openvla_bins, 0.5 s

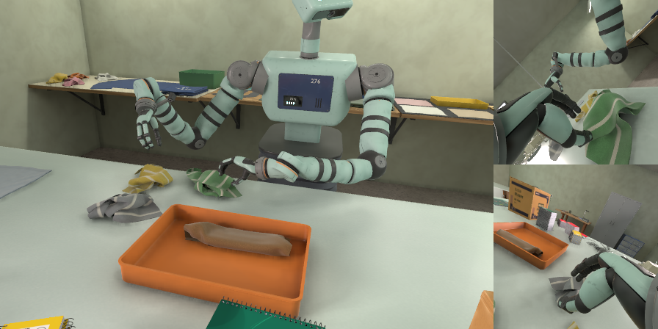R -278 -63 971, 34 94 10, -23 18 -95, 40, tips 13 13 105, 18 66 106, 3 66 106. L -57 40 1001, -61 61 50, 70 72 -2, 34, tips 13 -16 104, 17 -63 106, 4 -63 105. Base. Camera 470, 3 -93 -37

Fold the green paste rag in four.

128 128 128 128 128 128 128 128 128 128 128 128 128 128 128 128 122 143 130 129 129 130 108 128 128 128 128 128 128 128 128 128 128 128 128
